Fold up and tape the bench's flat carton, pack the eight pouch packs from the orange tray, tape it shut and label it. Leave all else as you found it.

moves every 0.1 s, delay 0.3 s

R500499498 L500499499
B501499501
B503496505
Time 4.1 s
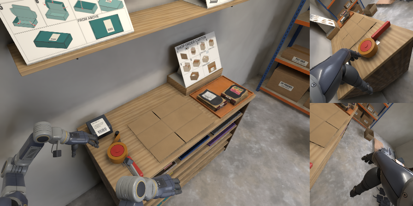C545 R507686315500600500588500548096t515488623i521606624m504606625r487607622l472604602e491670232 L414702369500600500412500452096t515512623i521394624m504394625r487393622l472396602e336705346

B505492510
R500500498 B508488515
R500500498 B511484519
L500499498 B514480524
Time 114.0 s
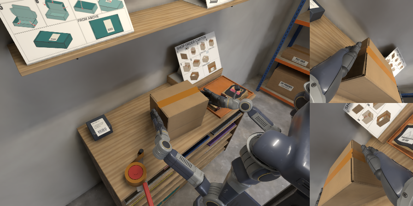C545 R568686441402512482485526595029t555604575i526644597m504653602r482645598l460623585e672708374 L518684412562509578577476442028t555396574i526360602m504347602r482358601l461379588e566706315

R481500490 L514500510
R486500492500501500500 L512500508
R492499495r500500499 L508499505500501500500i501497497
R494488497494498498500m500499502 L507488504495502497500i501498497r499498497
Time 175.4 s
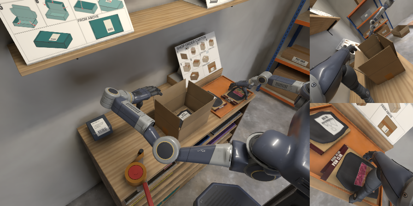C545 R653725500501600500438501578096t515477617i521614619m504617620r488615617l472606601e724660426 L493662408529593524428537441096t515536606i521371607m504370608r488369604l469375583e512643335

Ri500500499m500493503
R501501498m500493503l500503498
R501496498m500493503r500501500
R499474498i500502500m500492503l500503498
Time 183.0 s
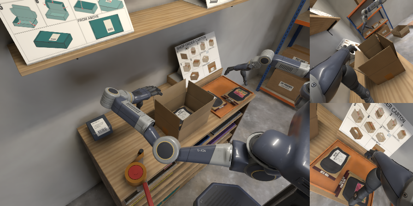C545 R640690494498600495437502578096t515471613i521623613m504623615r487624611l472618591e724643432 L494662408529593524428537441096t515536606i521371607m504370608r488369604l469375583e512643335

R504503501
hold
hold
hold
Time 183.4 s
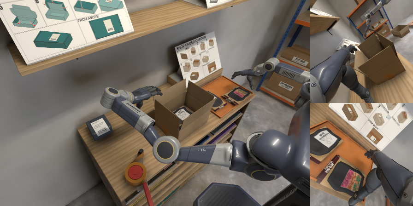C545 R653702502501600499438502578096t515471613i521623613m504623615r487624611l472618591e726648428 L494663408529593523428537441096t515536606i521371607m504370608r488369604l469375583e512643335

R502519495
R503538491
R503544490e499522491
R503540492
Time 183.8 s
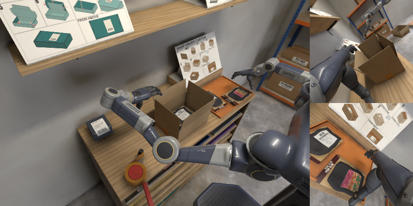C545 R653702502502600499438501578096t515471613i521623613m504623615r487624611l472618591e726648428 L493662408529593524428537441096t515536606i521371607m504370608r488369604l469375583e512643335

R502530494
R501519497
R501509499
hold
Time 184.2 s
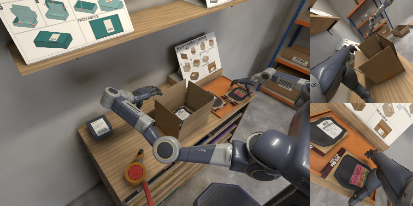C545 R655719498502600499438502578096t515471613i521623613m504623615r487624611l472618591e726657424 L493662408529593524428537441096t515536606i521371607m504370608r488369604l469375583e512643335

hold
R500499499
hold
R499500500501501501500
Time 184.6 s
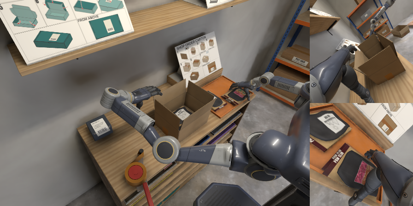C545 R655725498502600499438502578096t515471613i521623613m504623615r487624611l472618591e725661423 L493662408529593524428537441096t515536606i521371607m504370608r488369604l469375583e512643335

R497501502502501502500
R496501502
R496500502501500501500
R498500501501500501500
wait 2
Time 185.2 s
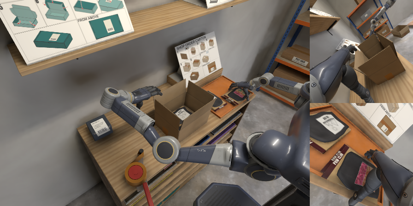C545 R654725499500600501438499579096t515471613i521623613m504623615r487624611l472618591e725662423 L493662408529593524428537441096t515536606i521371607m504370608r488369604l469375583e512643335

R500499499
Rt500503502i500496503m500496503r500495503l500495504
Rt500504503i500495504m500495504r500495504l500495505
R500500499i500495504m500495504r500495504l500495505
Rt500503502i500495504m500495504r500495503l500493505
